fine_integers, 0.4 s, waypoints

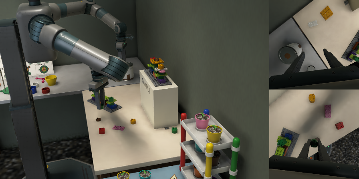R 331 -188 89, 0 0 -100, -72 -69 0, 30. L 580 248 177, 0 0 -100, -48 -88 0, 80. Base. Camera 109 -1808 911, 24 88 -41, 96 -28 -5
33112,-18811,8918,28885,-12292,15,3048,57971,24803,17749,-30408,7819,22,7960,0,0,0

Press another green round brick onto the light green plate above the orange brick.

36110,-4703,10273,27501,-15311,19,61,57965,24859,17744,-30415,7822,15,7960,10,-6,-2
